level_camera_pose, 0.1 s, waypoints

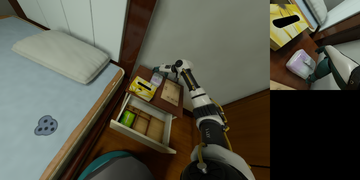R 351 490 531, 15 94 29, -91 2 41, 96, tips 15 -12 123, 23 105 124, 6 107 125, -10 41 66, -21 39 60. Base. Head -33 31. Camera 766, 22 80 55, 96 -26 0
R588622383515594529409502541096t500500500i500500500m500500500r500500500l500500500 B500500500 E500500

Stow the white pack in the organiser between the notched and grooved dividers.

R589626384515594531410500543096t500501500r500500499l501500499
